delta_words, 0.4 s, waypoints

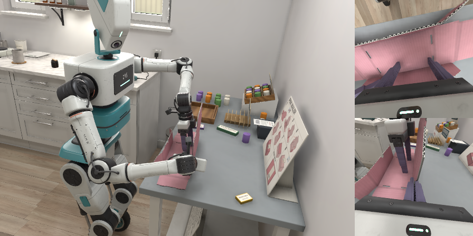R 115 649 961, 19 50 85, 98 1 -22, 3. L 105 677 1099, 18 98 -5, 27 0 96, 96. Base. Camera 1554, 3 42 91, 100 -7 0

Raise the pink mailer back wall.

R down 5 away 1 tipleft 1 close 3 L left 20 up 69 away 25 tipnear 11 ccw 8 tipleft 6 close 40 B500500500
